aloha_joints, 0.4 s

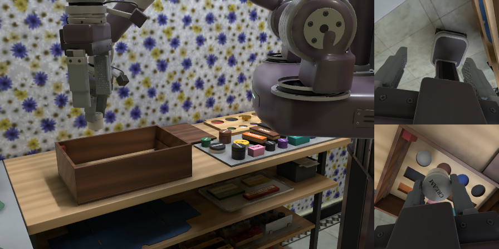R joints -2 51 20 63 -4 35 16, 604 -174 184, 18 -3 -98, -18 -98 0, 45. L joints 4 17 14 102 0 47 -4, 441 216 338, 0 0 -100, 0 -100 0, 94. Torso joints 790. Camera 176 853 484, 14 -95 -29, -99 -14 -1
[0.070, 0.297, 0.250, 1.777, -0.003, 0.816, -0.068, 1.00, -0.043, 0.893, 0.351, 1.108, -0.071, 0.606, 0.283, 0.47, 0.790]

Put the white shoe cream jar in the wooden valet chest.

[0.071, 0.294, 0.251, 1.780, -0.001, 0.816, -0.071, 1.00, -0.093, 1.121, 0.250, 0.881, -0.063, 0.694, 0.258, 0.33, 0.790]
